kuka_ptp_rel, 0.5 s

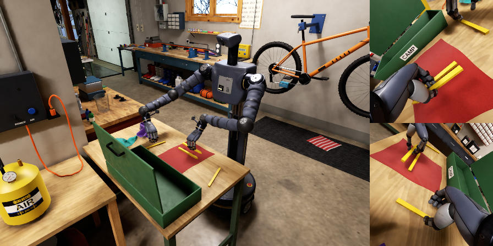R joints 49 31 -41 55 85 -77 -77, 609 -244 64, 0 0 -100, 17 99 0, 35, tips 15 22 124, 21 72 125, 4 72 125, -13 73 122, -28 74 109. L joints 57 22 -96 106 17 -80 91, 461 5 44, 1 0 -100, -100 7 0, 9, tips 15 -33 124, 22 -57 126, 4 -57 125, -12 -55 122, -28 -53 109. Torso joints 766. Base. Camera 1371 953 926, -59 -66 -46, -74 68 -2

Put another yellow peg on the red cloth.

R: PTP_REL {A1 0.40, A2 -0.36, A3 -0.04, A4 -1.18, A5 0.00, A6 -0.25, A7 -1.31}
R: GRIP(35.1)
L: PTP_REL {A1 -0.07, A2 -0.33, A3 0.05, A4 -0.40, A5 0.14, A6 -0.03, A7 -0.12}
L: GRIP(0.0)
